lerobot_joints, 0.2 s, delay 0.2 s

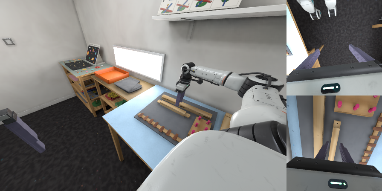R joints 122 94 -125 80 -92 87 162, 337 -642 902, 0 0 -100, -7 100 0, 47. L joints 111 31 -88 99 -70 100 -110, 426 113 1087, 0 0 -100, 0 100 0, 128. Torso joints 366. Base. Head -45 35. Camera 133 -62 1352, 58 -58 -57, -71 -71 0
{"right_j1.pos": 122.4, "right_j2.pos": 94.3, "right_j3.pos": -124.9, "right_j4.pos": 80.0, "right_j5.pos": -92.0, "right_j6.pos": 87.1, "right_j7.pos": 162.3, "right_grip.pos": 36, "left_j1.pos": 110.7, "left_j2.pos": 31.0, "left_j3.pos": -87.6, "left_j4.pos": 99.1, "left_j5.pos": -70.3, "left_j6.pos": 99.8, "left_j7.pos": -109.8, "left_grip.pos": 100, "t1.pos": 365.7, "forward.pos": 0.0, "left.pos": 0.0, "turn_left.pos": 0.0, "pan.pos": -44.9, "tilt.pos": 35.0}

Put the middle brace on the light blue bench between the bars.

{"right_j1.pos": 121.7, "right_j2.pos": 93.5, "right_j3.pos": -125.5, "right_j4.pos": 79.4, "right_j5.pos": -90.9, "right_j6.pos": 85.7, "right_j7.pos": 163.8, "right_grip.pos": 36, "left_j1.pos": 110.7, "left_j2.pos": 31.0, "left_j3.pos": -87.6, "left_j4.pos": 99.1, "left_j5.pos": -70.3, "left_j6.pos": 99.8, "left_j7.pos": -109.8, "left_grip.pos": 100, "t1.pos": 365.7, "forward.pos": 0.2, "left.pos": 0.0, "turn_left.pos": 0.0, "pan.pos": -44.9, "tilt.pos": 35.0}
